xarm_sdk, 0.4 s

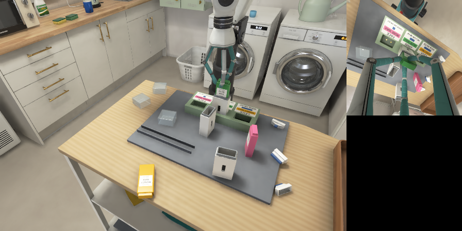R 319 100 180, 0 7 -100, -6 100 7, 20, tips 0 -14 197, 14 9 198, -14 9 199. Base. Camera 989 346 601, -63 -44 -64, -55 83 -3
arm.set_servo_cartesian([319.3, 99.8, 180.5, 176.0, 0.5, -176.6])
arm.set_gripper_position(95)
arm.move_thumb(0.0, -14.3, 197.4)
arm.move_index(14.4, 9.2, 198.2)
arm.move_middle(-14.3, 9.4, 198.9)
base.move(0.0, 0.0, 0.0)

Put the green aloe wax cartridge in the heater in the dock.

arm.set_servo_cartesian([318.8, 99.6, 144.7, 175.9, 0.6, -176.5])
arm.set_gripper_position(22)
arm.move_thumb(0.0, -6.2, 195.4)
arm.move_index(-9.7, 0.3, 188.2)
arm.move_middle(8.7, 1.5, 190.9)
